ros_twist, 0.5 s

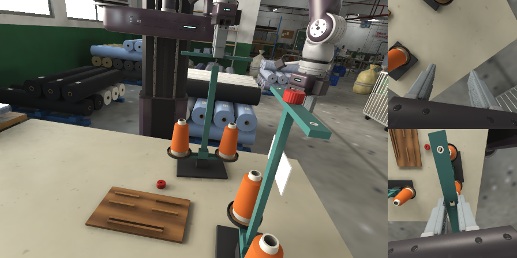R 296 145 407, 0 0 -100, -100 6 0, 22. L 435 356 269, 0 -1 -100, -40 92 -1, 60. Base. Camera 939 -12 460, -90 16 -42, 12 99 10

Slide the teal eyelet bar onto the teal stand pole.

right_twist: {linear: {x: 0.000, y: 0.001, z: -0.025}, angular: {x: 0.00, y: 0.00, z: 0.00}}
right_gripper: {position: 0.001}
left_twist: {linear: {x: 0.000, y: 0.000, z: 0.000}, angular: {x: 0.00, y: 0.00, z: 0.00}}
left_gripper: {position: 0.060}
cmd_vel: {linear: {x: 0.000, y: 0.000}, angular: {z: 0.000}}
